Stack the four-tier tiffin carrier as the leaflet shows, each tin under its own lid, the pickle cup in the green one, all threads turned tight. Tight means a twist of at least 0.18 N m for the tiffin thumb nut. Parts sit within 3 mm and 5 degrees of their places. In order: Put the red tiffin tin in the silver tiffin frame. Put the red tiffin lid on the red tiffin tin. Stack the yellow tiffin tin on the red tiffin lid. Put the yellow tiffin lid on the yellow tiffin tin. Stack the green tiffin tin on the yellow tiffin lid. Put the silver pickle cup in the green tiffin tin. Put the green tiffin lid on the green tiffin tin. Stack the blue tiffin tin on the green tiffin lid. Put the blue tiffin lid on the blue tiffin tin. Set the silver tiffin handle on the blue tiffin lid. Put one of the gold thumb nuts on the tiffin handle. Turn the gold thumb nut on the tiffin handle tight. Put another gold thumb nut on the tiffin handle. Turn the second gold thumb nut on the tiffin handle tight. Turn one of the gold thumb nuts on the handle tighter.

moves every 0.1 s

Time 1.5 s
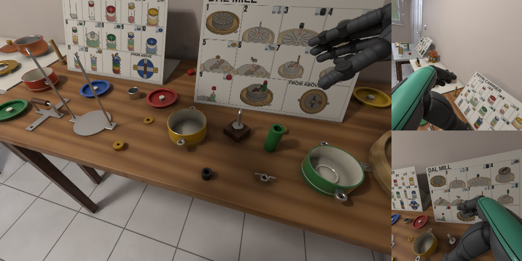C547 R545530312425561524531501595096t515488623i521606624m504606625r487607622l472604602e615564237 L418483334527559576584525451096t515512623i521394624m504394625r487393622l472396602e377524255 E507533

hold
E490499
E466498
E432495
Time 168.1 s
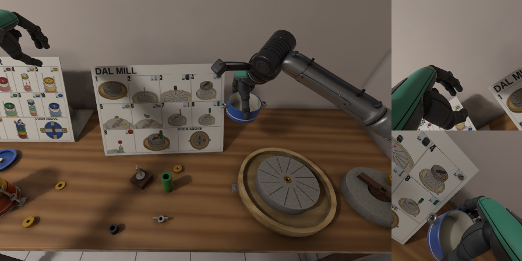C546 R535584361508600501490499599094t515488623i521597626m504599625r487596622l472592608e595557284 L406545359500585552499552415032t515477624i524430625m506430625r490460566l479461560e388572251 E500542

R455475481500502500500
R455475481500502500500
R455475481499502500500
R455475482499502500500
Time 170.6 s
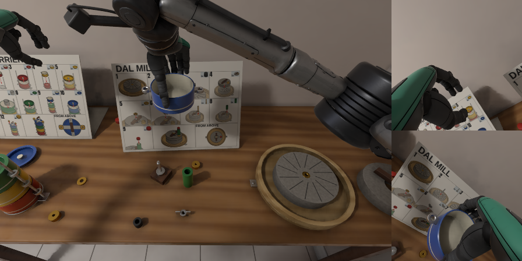C546 R485557341507600500499500600094t515488623i520597626m504599625r488596622l472592608e562539301 L406545359500585552499552415032t515477624i524430625m506430625r490460566l479461560e390572252 E500542

B490537500
B489540500
Rt498520504r500495501 B489542500
B489545500
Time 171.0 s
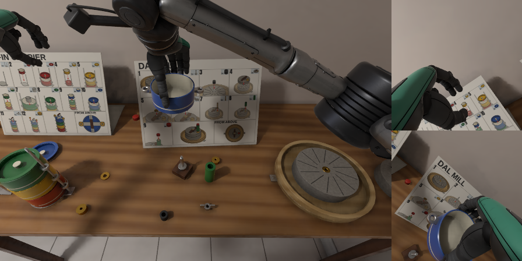C546 R485557341507600500499500600094t515488623i520597626m504599625r488596622l472592608e562539301 L406545359500585552499552415032t515477624i524430625m506430625r490460566l479461560e390572252 E500542

B488547500
B487548500
Rr501496500 B487549501
B487551501
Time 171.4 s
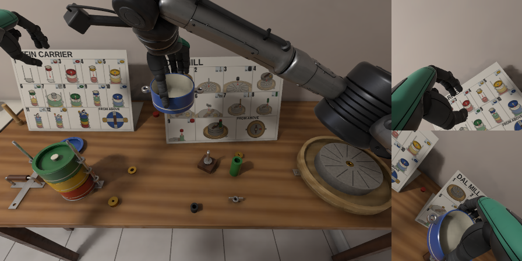C546 R485557341507600500499500600094t515488623i520597626m504599625r488596622l472592608e563539301 L406545359500585552499552415032t515477624i524430625m506430625r490460566l479461560e391572252 E500542

B486552500
B486551500
B487551500
B487551500
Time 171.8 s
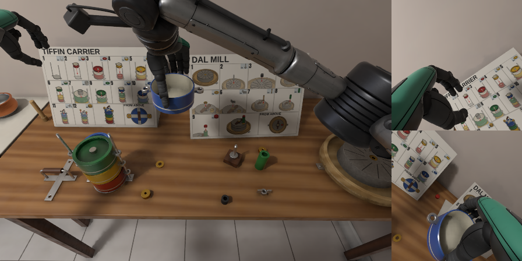C546 R485557341507600500499500600094t515488623i520597626m504599625r488596622l472592608e563539301 L406545359500585552499552415032t515477624i524430625m506430625r490460566l479461560e391572252 E500542

B487550500
B487548500
B488546500
B488545500
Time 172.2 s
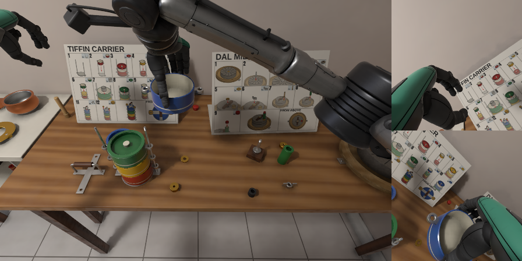C546 R485557341507600500499500600094t515488623i520597626m504599625r488596622l472592608e563539301 L406545359500585552500552415032t515477624i524430625m506430625r490460566l479461560e391572252 E500542

B489543500
B489540500
B490536501
B491533501
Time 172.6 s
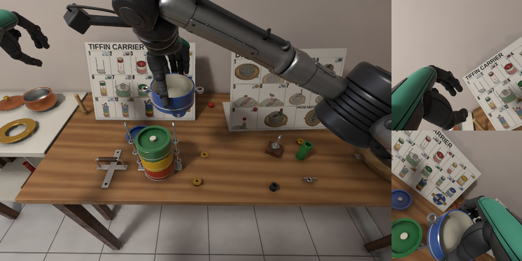C546 R485557341507600500499500600094t515488623i520597626m504599625r488596622l472592608e562539301 L406545359501585552500552415032t515477624i524430625m506430625r490460566l479461560e390572252 E500542

B493530500
B493527500
B494523500
B495519500
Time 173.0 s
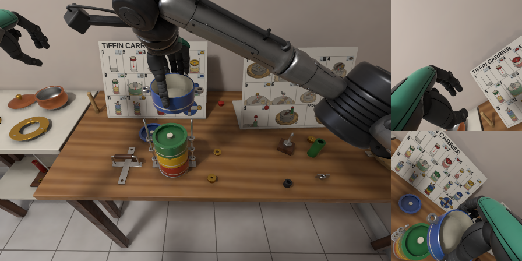C546 R485557341507600500499500600094t515488623i520597626m504599625r488596622l472592608e562539300 L406545359501585552500552415032t515477624i524430625m506430625r490460566l479461560e390572251 E500542

B496514500
B497510500
B499506500
hold
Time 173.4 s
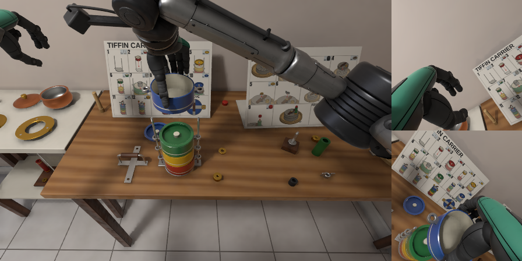C546 R485557341507600500499500600094t515488623i520597626m504599625r488596622l472592608e560539300 L406545359500585552499552415032t515477624i524430625m506430625r490460566l479461560e389572251 E500542

hold
hold
hold
hold
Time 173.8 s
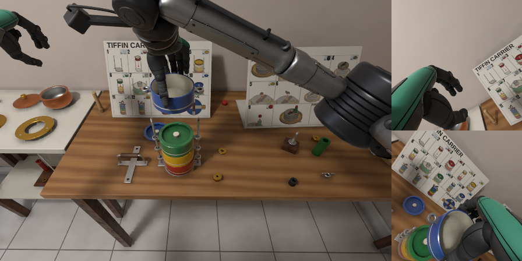C546 R485557341507600500499500600094t515488623i520597626m504599625r488596622l472592608e560539300 L406545359500585552499552415032t515477624i524430625m506430625r490460566l479461560e388572251 E500542

hold
hold
hold
R501513499e506497500
R502526499e513496499
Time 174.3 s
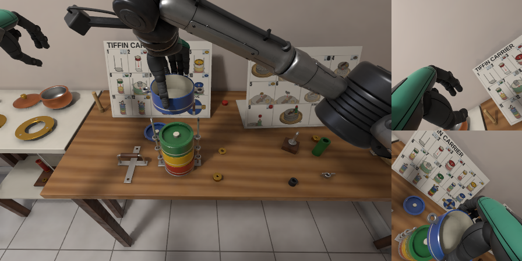C546 R485559341507600500499500600094t515488623i520597626m504599625r488596622l472592608e561539300 L406545359500585552499552415032t515477624i524430625m506430625r490460566l479461560e388572251 E500542

R503528500e513497499
R502523500e509501499
R501514500
R500504499500499500500
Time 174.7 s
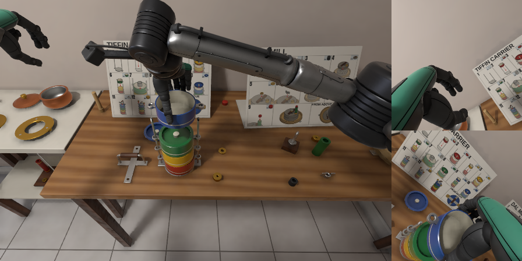C546 R486569341507600500499500600094t515488623i520597626m504599625r488596622l472592608e565539300 L406545359500585552499552415032t515477624i524430625m506430625r490460566l479461560e388572251 E500542

Rt498519504i499491501m502486500
hold
hold
R499501500
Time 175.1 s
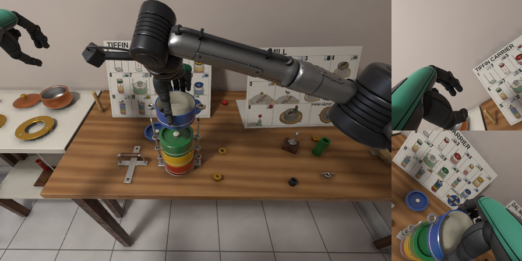C546 R486569341507600500498500600095t515487623i520596626m505598625r488596622l472592608e565539300 L406545359500585552499552415032t515477624i524430625m506430625r490460566l479461560e388572251 E500542

R499504500499500500500
R498505499
R498505499499500499500
R498505499
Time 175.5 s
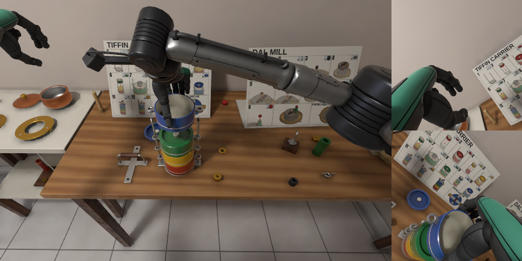C546 R485571341508600499498501600095t515487623i521596626m505598625r488596622l472592608e564540300 L406545359500585552499552415032t515477624i524430625m506430625r490460566l479461560e388572251 E500542

R499505500
R499504500499500500500
R499504499
R499505499
